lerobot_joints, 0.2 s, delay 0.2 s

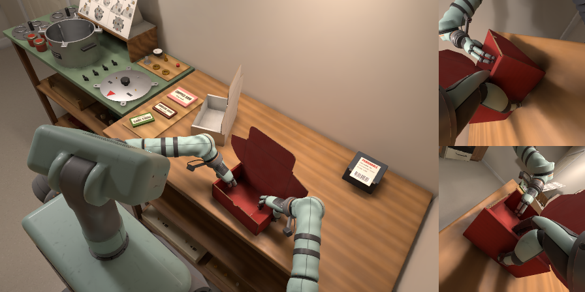R joints 37 24 -24 80 99 -90 -29, 487 -88 41, 0 14 -99, 12 98 14, 45, tips 13 12 104, 18 68 105, 3 72 105. L joints 42 37 -45 84 93 -64 -44, 504 102 16, 28 -1 -96, 2 100 -1, 6, tips 11 -28 105, 18 -46 104, 4 -48 104. Torso joints 324. Base. Camera -64 -301 1005, 52 42 -75, 65 -76 4
{"right_j1.pos": 36.9, "right_j2.pos": 24.4, "right_j3.pos": -24.1, "right_j4.pos": 80.5, "right_j5.pos": 99.1, "right_j6.pos": -89.5, "right_j7.pos": -28.8, "right_grip.pos": 56, "right_thumb_x.pos": 12.7, "right_thumb_y.pos": 12.3, "right_thumb_z.pos": 104.4, "right_index_x.pos": 18.0, "right_index_y.pos": 68.5, "right_index_z.pos": 105.3, "right_middle_x.pos": 3.4, "right_middle_y.pos": 71.5, "right_middle_z.pos": 105.1, "left_j1.pos": 42.3, "left_j2.pos": 36.8, "left_j3.pos": -45.3, "left_j4.pos": 84.2, "left_j5.pos": 93.0, "left_j6.pos": -64.3, "left_j7.pos": -44.0, "left_grip.pos": 7, "left_thumb_x.pos": 11.1, "left_thumb_y.pos": -28.4, "left_thumb_z.pos": 104.5, "left_index_x.pos": 17.5, "left_index_y.pos": -45.9, "left_index_z.pos": 104.0, "left_middle_x.pos": 4.1, "left_middle_y.pos": -47.7, "left_middle_z.pos": 103.7, "t1.pos": 324.2, "forward.pos": 0.0, "left.pos": 0.0, "turn_left.pos": 0.0}

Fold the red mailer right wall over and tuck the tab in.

{"right_j1.pos": 37.4, "right_j2.pos": 24.5, "right_j3.pos": -26.0, "right_j4.pos": 79.1, "right_j5.pos": 96.5, "right_j6.pos": -90.0, "right_j7.pos": -28.1, "right_grip.pos": 36, "right_thumb_x.pos": 13.7, "right_thumb_y.pos": 22.5, "right_thumb_z.pos": 103.5, "right_index_x.pos": 17.0, "right_index_y.pos": 59.3, "right_index_z.pos": 104.4, "right_middle_x.pos": 3.4, "right_middle_y.pos": 65.2, "right_middle_z.pos": 105.1, "left_j1.pos": 41.7, "left_j2.pos": 36.5, "left_j3.pos": -44.8, "left_j4.pos": 83.4, "left_j5.pos": 93.9, "left_j6.pos": -63.9, "left_j7.pos": -46.2, "left_grip.pos": 0, "left_thumb_x.pos": 13.6, "left_thumb_y.pos": -40.1, "left_thumb_z.pos": 100.8, "left_index_x.pos": 17.3, "left_index_y.pos": -43.5, "left_index_z.pos": 103.0, "left_middle_x.pos": 3.1, "left_middle_y.pos": -46.7, "left_middle_z.pos": 103.7, "t1.pos": 323.9, "forward.pos": -0.1, "left.pos": 0.0, "turn_left.pos": 0.0}
